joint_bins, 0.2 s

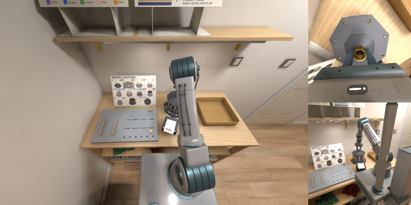R joints -9 47 -25 87 23 52 22, 637 -72 177, 0 0 -100, -71 -71 0, 37. Torso joints 603. Base. Head -1 49. Camera 3 149 812, 66 -1 -75, -1 -100 0

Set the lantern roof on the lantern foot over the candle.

128 129 129 129 129 126 127 62 128 128 128 128 128 128
